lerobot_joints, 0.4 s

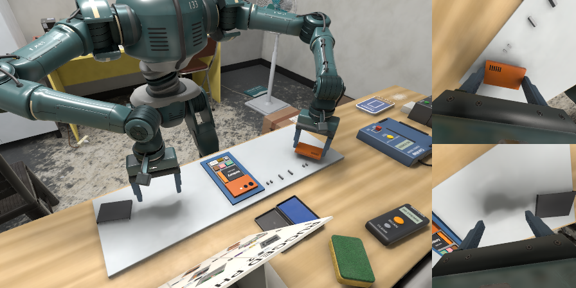R joints 79 50 -97 105 -101 77 -110, 439 -217 60, 0 0 -100, -23 -97 0, 88. L joints 82 48 -101 88 85 -73 -19, 500 270 48, 0 0 -100, -87 -50 0, 79. Torso joints 403. Base. Camera 869 -296 533, -68 40 -61, 51 86 -1
{"right_j1.pos": 79.4, "right_j2.pos": 49.5, "right_j3.pos": -96.6, "right_j4.pos": 104.9, "right_j5.pos": -100.6, "right_j6.pos": 77.5, "right_j7.pos": -109.6, "right_grip.pos": 80, "left_j1.pos": 82.3, "left_j2.pos": 47.5, "left_j3.pos": -101.0, "left_j4.pos": 87.5, "left_j5.pos": 85.5, "left_j6.pos": -73.2, "left_j7.pos": -18.8, "left_grip.pos": 72, "t1.pos": 403.2, "forward.pos": 0.0, "left.pos": 0.0, "turn_left.pos": 0.0}

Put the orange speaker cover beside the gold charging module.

{"right_j1.pos": 78.4, "right_j2.pos": 65.1, "right_j3.pos": -98.5, "right_j4.pos": 108.5, "right_j5.pos": -101.1, "right_j6.pos": 73.7, "right_j7.pos": -115.5, "right_grip.pos": 80, "left_j1.pos": 82.7, "left_j2.pos": 47.3, "left_j3.pos": -101.9, "left_j4.pos": 87.3, "left_j5.pos": 85.8, "left_j6.pos": -72.8, "left_j7.pos": -67.2, "left_grip.pos": 66, "t1.pos": 404.8, "forward.pos": 0.0, "left.pos": 0.0, "turn_left.pos": 0.0}
